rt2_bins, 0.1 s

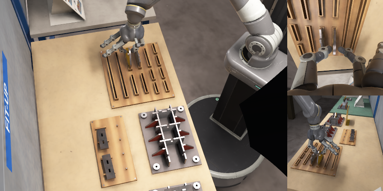R 312 -515 97, 10 -7 -99, 81 -58 12, 17, tips 0 -21 175, 30 125 157, 0 19 178, -30 124 157. Base. Camera 1134 242 1477, -41 -33 -85, -66 75 3

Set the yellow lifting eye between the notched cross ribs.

0 129 128 127 128 128 128 238 128 128 128 128 128 128 128 128 128 128 128 128 128 128 128
